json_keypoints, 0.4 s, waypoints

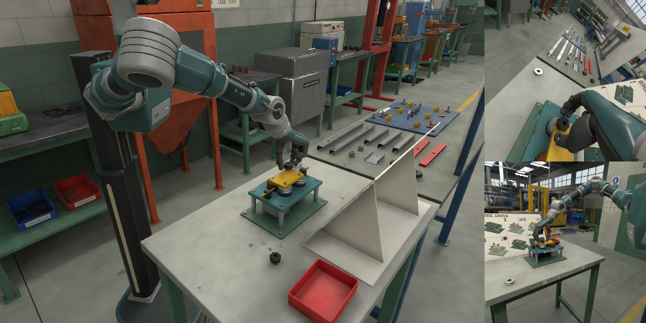R 541 -57 142, -1 1 -100, 65 76 0, 37, tips 15 21 125, 24 73 126, 7 73 125, -10 40 66, -22 39 60. Base. Camera 584 -860 566, -20 86 -46, 98 21 -3
{"arm": {"points": [542.3, -57.6, 261.6, 522.0, -78.2, 141.7, 559.2, -35.0, 141.5], "thumb": [15.2, 20.7, 124.7], "index": [23.9, 72.5, 125.6], "middle": [6.6, 73.0, 125.5], "ring": [-10.0, 40.5, 65.9], "little": [-21.5, 39.2, 59.8]}, "base": [0.0, 0.0, 0.000]}

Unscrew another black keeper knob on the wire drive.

{"arm": {"points": [541.5, -58.3, 261.0, 511.9, -66.9, 141.5, 565.4, -47.2, 140.5], "thumb": [15.1, 20.5, 124.7], "index": [23.9, 73.4, 125.6], "middle": [6.6, 73.4, 125.5], "ring": [-10.1, 40.4, 65.5], "little": [-21.2, 38.9, 59.6]}, "base": [0.1, 0.0, 0.000]}
